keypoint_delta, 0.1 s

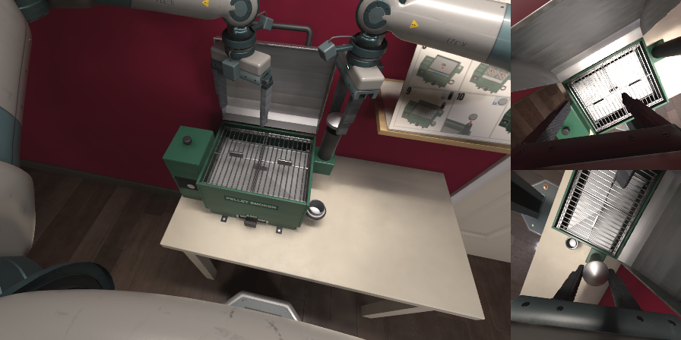R 213 426 450, 0 100 0, -9 0 100, 56. L -34 430 491, 0 100 0, 84 0 -54, 120. Base. Head 12 55. Camera 758, 0 82 57, 100 0 0

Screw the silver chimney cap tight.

R500501500457500521544500480 L500500500 B500500500
